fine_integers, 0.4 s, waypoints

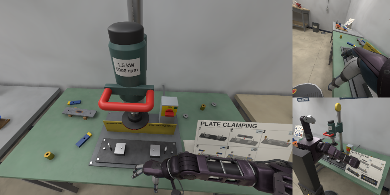R 235 -11 108, -29 33 -90, 55 82 13, 81, tips 13 -11 103, 20 89 104, 5 90 105, -9 34 56, -18 33 50. Base. Camera 131 -11 668, 72 -5 -69, -8 -100 0
23502,-1143,10803,-7561,-26291,-3455,8060,1268,-1063,10321,1982,8891,10431,526,8964,10527,-856,3358,5576,-1824,3315,5040,0,0,0

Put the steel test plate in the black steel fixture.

23563,-1091,10787,-7562,-26286,-3445,8060,1252,-1034,10329,1989,8897,10428,532,8964,10527,-859,3369,5567,-1807,3322,5046,2908,12045,-713
